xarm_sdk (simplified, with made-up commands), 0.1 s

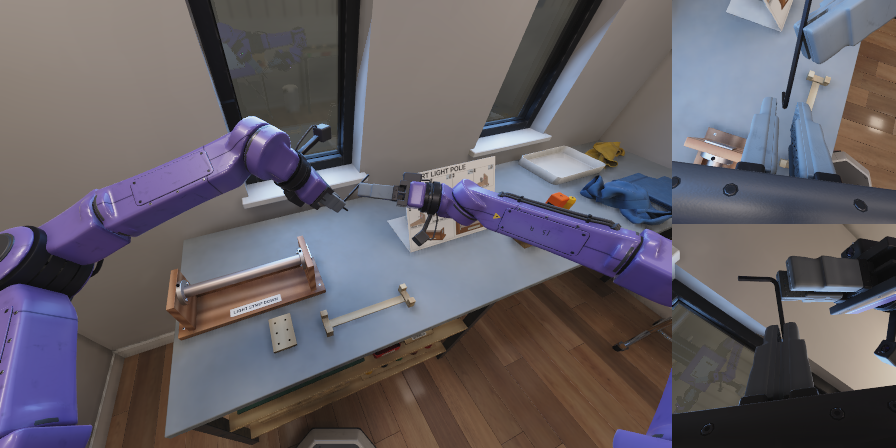R 564 -63 433, 27 96 -5, -71 24 66, 3. L 544 2 416, 32 -55 -77, -87 -49 -1, 15. Base. Head 0 45. Camera 132 0 759, 71 0 -71, 0 -100 0
right.set_servo_cartesian([563.5, -62.6, 433.3, 94.7, 48.5, 168.0])
right.set_gripper_position(27)
left.set_servo_cartesian([544.1, 1.9, 415.6, -179.1, -39.4, -61.0])
left.set_gripper_position(138)
base.move(0.0, 0.0, 0.0)
head.move(0.0, 45.0)

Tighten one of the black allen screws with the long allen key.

right.set_servo_cartesian([563.4, -62.6, 433.5, 94.7, 48.5, 168.0])
right.set_gripper_position(2)
left.set_servo_cartesian([549.3, -7.2, 403.5, -178.9, -39.5, -61.0])
